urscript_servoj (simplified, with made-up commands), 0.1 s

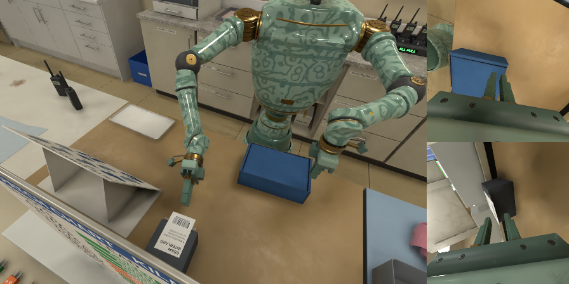R joints 84 40 -124 68 -25 -40 69, 709 -340 83, 96 4 -29, -29 5 -96, 29. L joints 88 12 -85 67 113 -107 -11, 566 54 149, 3 -1 -100, 98 -18 3, 9. Torso joints 334. Base. Camera 1043 -217 717, -69 -9 -72, -17 98 4
right: servoj([1.4604, 0.6955, -2.1631, 1.1803, -0.4310, -0.6955, 1.2103])
right: rq_move(189)
left: servoj([1.5293, 0.2058, -1.4790, 1.1755, 1.9733, -1.8603, -0.1948])
left: rq_move(234)
set_torso([0.334])
set_base([0.000, 0.000, 0.0000])

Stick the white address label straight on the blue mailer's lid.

right: servoj([1.4360, 0.6218, -2.1406, 1.0330, -0.4836, -0.6122, 1.2447])
right: rq_move(192)
left: rq_move(233)
set_base([0.000, 0.000, -0.0002])
